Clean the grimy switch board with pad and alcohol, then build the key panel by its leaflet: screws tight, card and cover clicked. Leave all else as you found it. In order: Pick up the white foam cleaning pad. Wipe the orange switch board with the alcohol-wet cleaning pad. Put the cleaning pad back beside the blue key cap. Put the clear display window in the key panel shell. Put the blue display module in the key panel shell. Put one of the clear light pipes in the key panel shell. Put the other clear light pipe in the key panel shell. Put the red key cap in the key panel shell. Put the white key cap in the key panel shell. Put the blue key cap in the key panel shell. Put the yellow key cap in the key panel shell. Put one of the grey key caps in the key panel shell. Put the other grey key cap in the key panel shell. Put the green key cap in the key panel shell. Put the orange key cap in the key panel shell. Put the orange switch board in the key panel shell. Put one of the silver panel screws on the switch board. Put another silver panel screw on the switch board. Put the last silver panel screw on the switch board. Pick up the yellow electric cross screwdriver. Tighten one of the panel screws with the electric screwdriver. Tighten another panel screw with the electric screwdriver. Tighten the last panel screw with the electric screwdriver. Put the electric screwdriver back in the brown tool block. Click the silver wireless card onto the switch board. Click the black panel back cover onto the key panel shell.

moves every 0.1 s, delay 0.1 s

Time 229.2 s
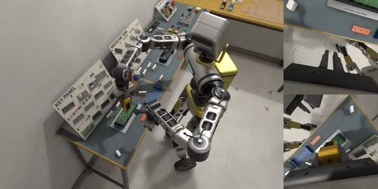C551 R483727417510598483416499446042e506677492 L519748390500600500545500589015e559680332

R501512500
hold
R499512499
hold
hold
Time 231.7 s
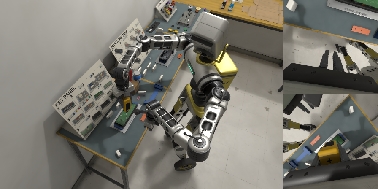C551 R484727417511598482416500446042e506677493 L519748390500600500545500589015e559680332

hold
hold
hold
hold
hold
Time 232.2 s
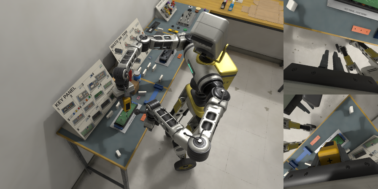C551 R484727417511598482416499446042e506677493 L519748390500600500545500589015e559680332

hold
hold
hold
hold
hold
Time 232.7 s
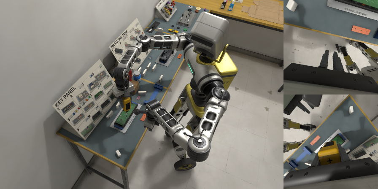C551 R484727417511598482416500446042e506677493 L519748390500600500545500589015e559680332

hold
hold
hold
hold
hold
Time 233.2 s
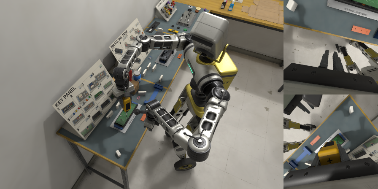C551 R484727417511598482416500446042e506677493 L519748390500600500545500589015e559680332

hold
hold
hold
hold
hold
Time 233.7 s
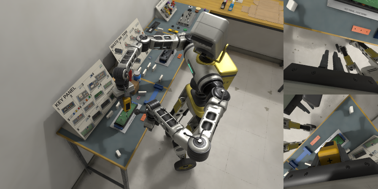C551 R484727417511598482416499446042e506677493 L519748390500600500545500589015e559680332

hold
hold
hold
hold
hold
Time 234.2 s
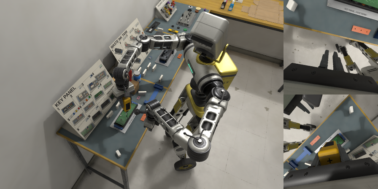C551 R484727417511598482416499446042e506677493 L519748390500600500545500589015e559680332

hold
hold
hold
hold
hold
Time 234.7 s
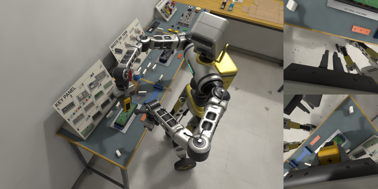C551 R484727417511598482416499446042e506677493 L519748390500600500545500589015e559680332

hold
hold
hold
hold
hold
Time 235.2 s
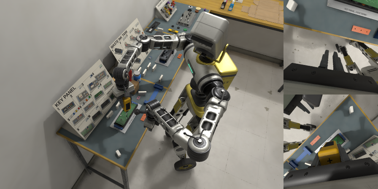C551 R484727417511598482416500446042e506677493 L519748390500600500545500589015e559680332

hold
hold
hold
hold
hold
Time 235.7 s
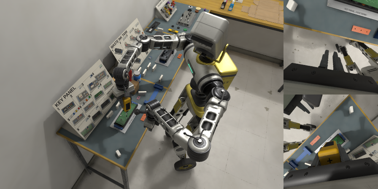C551 R484727417511598482416499446042e506677493 L519748390500600500545500589015e559680332

hold
hold
hold
hold
hold
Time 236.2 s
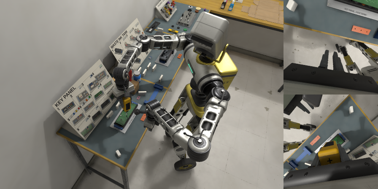C551 R484727417511598482416500446042e506677493 L519748390500600500545500589015e559680332

hold
hold
hold
hold
hold
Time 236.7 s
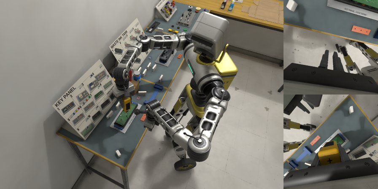C551 R484727417511598482416500446042e506677493 L519748390500600500545500589015e559680332

hold
hold
hold
hold
hold
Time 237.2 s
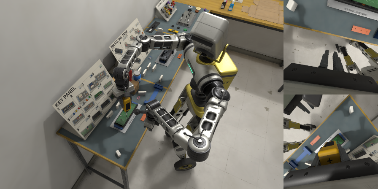C551 R484727417511598482416500446042e506677493 L519748390500600500545500589015e559680332

hold
hold
hold
hold
hold
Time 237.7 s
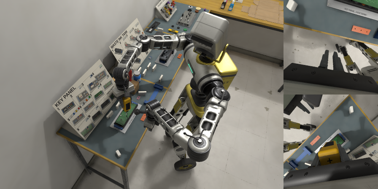C551 R484727417511598482416500446042e506677493 L519748390500600500545500589015e559680332

hold
hold
hold
hold
hold
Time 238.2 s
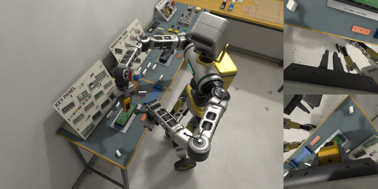C551 R484727417511598482416500446042e506677493 L519748390500600500545500589015e559680332

hold
hold
hold
hold
hold
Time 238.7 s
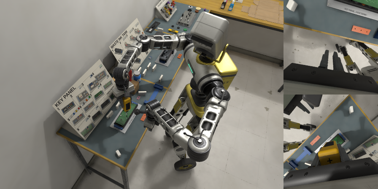C551 R484727417511598482416500446042e506677493 L519748390500600500545500589015e559680332

hold
hold
hold
hold
hold
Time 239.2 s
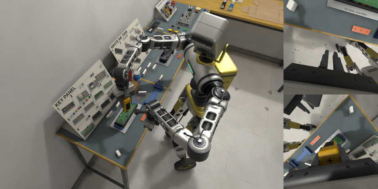C551 R484727417511598482416500446042e506677493 L519748390500600500545500589015e559680332

hold
hold
hold
hold
hold
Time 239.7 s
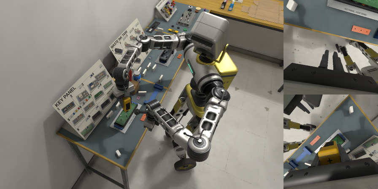C551 R484727417511598482416499446042e506677493 L519748390500600500545500589015e559680332

hold
hold
hold
hold
hold
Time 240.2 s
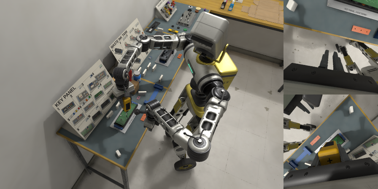C551 R484727417511598482416499446042e506677493 L519748390500600500545500589015e559680332

hold
hold
hold
hold
hold
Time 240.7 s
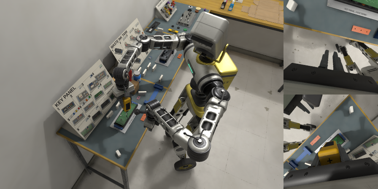C551 R484727417511598482416500446042e506677493 L519748390500600500545500589015e559680332

hold
hold
hold
hold
hold
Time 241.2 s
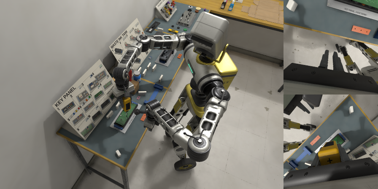C551 R484727417511598482416500446042e506677493 L519748390500600500545500589015e559680332

hold
hold
hold
hold
hold
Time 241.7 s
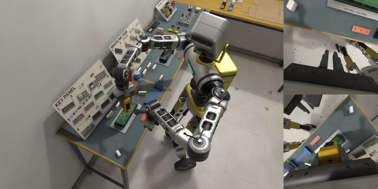C551 R484727417511598482416499446042e506677493 L519748390500600500545500589015e559680332

hold
hold
hold
hold
hold
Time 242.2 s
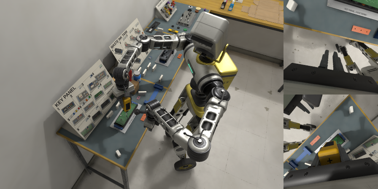C551 R484727417511598482416499446042e506677493 L519748390500600500545500589015e559680332

hold
hold
hold
hold
hold
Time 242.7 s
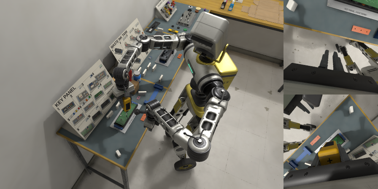C551 R484727417511598482416500446042e506677493 L519748390500600500545500589015e559680332

hold
hold
hold
hold
hold
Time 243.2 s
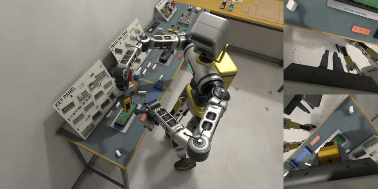C551 R484727417511598482416499446042e506677493 L519748390500600500545500589015e559680332

hold
hold
hold
hold
hold
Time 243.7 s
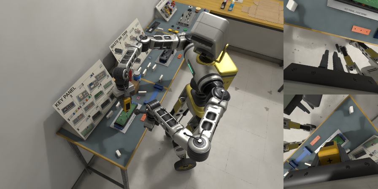C551 R484727417511598482416499446042e506677493 L519748390500600500545500589015e559680332

hold
hold
hold
hold
hold
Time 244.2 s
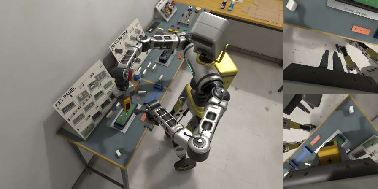C551 R484727417511598482416500446042e506677493 L519748390500600500545500589015e559680332

hold
hold
hold
hold
hold
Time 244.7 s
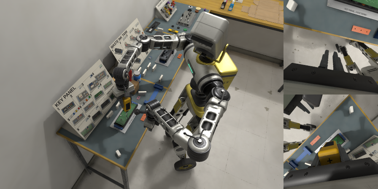C551 R484727417511598482416500446042e506677493 L519748390500600500545500589015e559680332

hold
hold
hold
hold
hold
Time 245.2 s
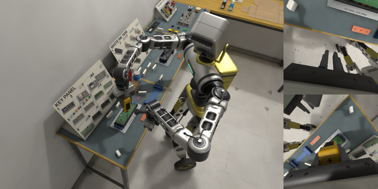C551 R484727417511598482416499446042e506677493 L519748390500600500545500589015e559680332

hold
hold
hold
hold
hold
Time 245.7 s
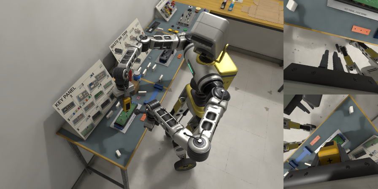C551 R484727417511598482416499446042e506677493 L519748390500600500545500589015e559680332

hold
hold
hold
hold
hold
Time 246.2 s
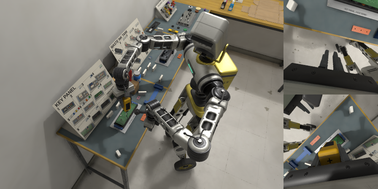C551 R484727417511598482416499446042e506677493 L519748390500600500545500589015e559680332

hold
hold
hold
hold
hold
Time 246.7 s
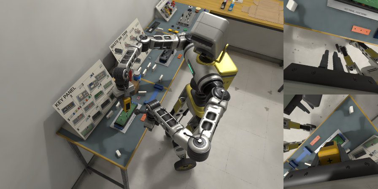C551 R484727417511598482416499446042e506677493 L519748390500600500545500589015e559680332

hold
hold
hold
hold
hold
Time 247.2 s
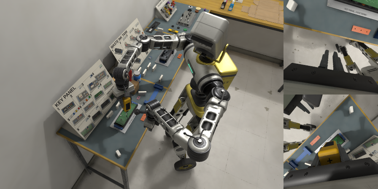C551 R484727417511598482416499446042e506677493 L519748390500600500545500589015e559680332

hold
hold
hold
hold
hold
